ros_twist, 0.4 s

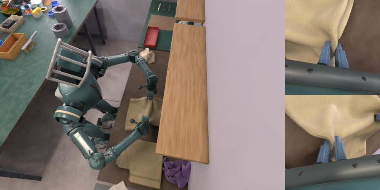R 505 -82 868, 0 57 -82, -1 82 57, 11. L 503 120 872, -1 -9 -100, -1 100 -9, 12. Base. Camera 562 -510 1929, -10 52 -85, 98 19 0

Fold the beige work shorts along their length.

right_twist: {linear: {x: 0.002, y: -0.005, z: -0.019}, angular: {x: 0.26, y: -0.01, z: 0.00}}
right_gripper: {position: 0.006}
left_twist: {linear: {x: 0.001, y: 0.001, z: -0.016}, angular: {x: 0.00, y: 0.00, z: 0.00}}
left_gripper: {position: 0.006}
cmd_vel: {linear: {x: 0.000, y: 0.000}, angular: {z: 0.000}}
